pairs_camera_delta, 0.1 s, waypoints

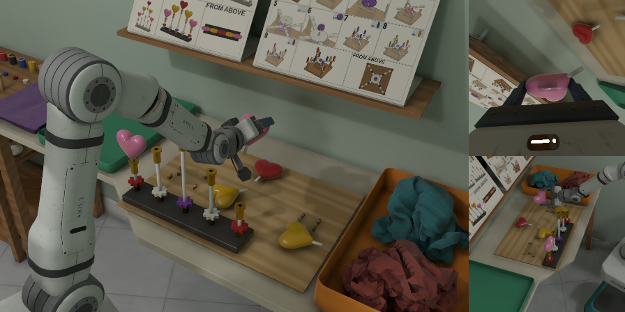R 55 -65 1240, 49 -21 85, -71 47 52, 82. Base. Camera 1685, 2 -82 -57

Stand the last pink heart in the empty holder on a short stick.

position x=+2 y=+8 z=-21 rotation rx=+4.5 ry=-0.1 rz=-3.1 grip=-10 | base forward=+0 left=+0 turn_left=+0.0
